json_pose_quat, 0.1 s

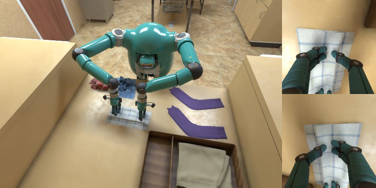R 518 -146 21, 26 0 -97, -97 0 -26, 12, tips 0 -15 146, 12 14 147, -12 14 147. L 524 35 20, 26 0 -96, 96 0 26, 11, tips 0 15 145, 12 -13 146, -12 -14 146. Base. Camera 1015 179 878, -62 -17 -77, -21 98 -5
{"right": {"position": [0.518, -0.146, 0.021], "rotation": [0.093, -0.702, 0.700, -0.091], "gripper": 0.012, "thumb": [0.000, -0.015, 0.146], "index": [0.012, 0.014, 0.147], "middle": [-0.012, 0.014, 0.147]}, "left": {"position": [0.524, 0.035, 0.020], "rotation": [0.095, 0.700, 0.702, 0.093], "gripper": 0.011, "thumb": [0.000, 0.015, 0.145], "index": [0.012, -0.013, 0.146], "middle": [-0.012, -0.014, 0.146]}, "base": [0.000, 0.000, 0.000]}

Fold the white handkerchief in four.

{"right": {"position": [0.519, -0.146, 0.020]}, "left": {"position": [0.525, 0.035, 0.018], "gripper": 0.012, "thumb": [0.000, 0.015, 0.146], "index": [0.012, -0.014, 0.146], "middle": [-0.012, -0.014, 0.147]}}
